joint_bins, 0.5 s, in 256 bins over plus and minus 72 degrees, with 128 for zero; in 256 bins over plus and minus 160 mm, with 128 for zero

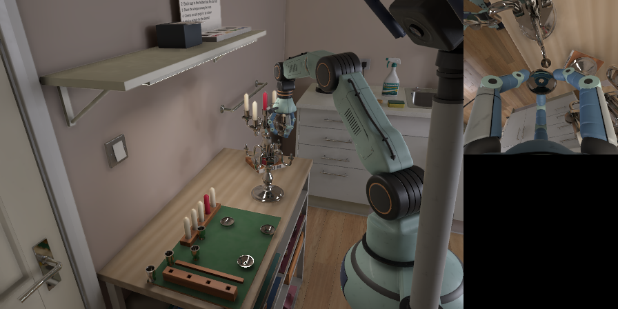R joints 49 39 64 5 75 4, 404 -455 247, 0 3 -100, 57 -82 -3, 45, tips 0 -29 146, 27 16 146, -27 16 146. Torso joints 309. Base. Camera 82 816 775, 37 -82 -43, -92 -39 -4

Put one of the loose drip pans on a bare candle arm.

128 133 120 128 132 128 55 128 128 128 127 128 128 128 127 128 128 128 128 128
